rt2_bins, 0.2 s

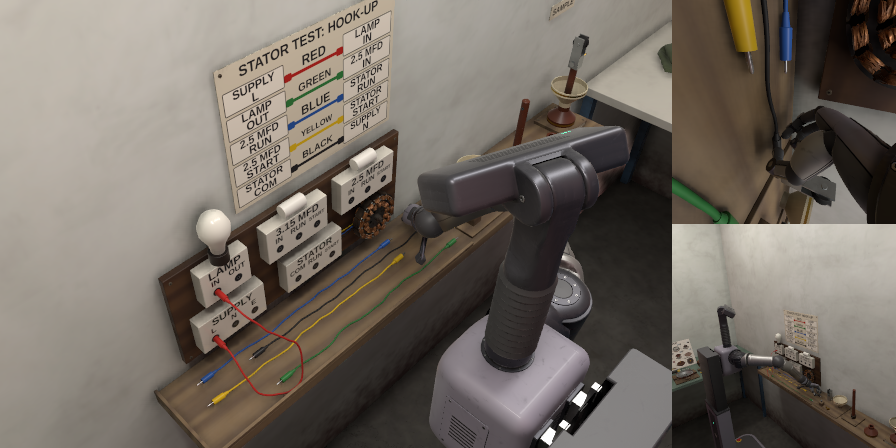R 543 -473 9, -3 -65 -76, 100 2 -5, 8, tips 14 25 90, 15 55 92, 5 36 62, -8 34 55. Base. Camera -167 515 1181, 52 -50 -70, -70 -71 -1

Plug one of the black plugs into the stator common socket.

0 128 127 125 128 128 128 229 128 128 128 128 128 128 128 128 128 128 128 128 128 128 128
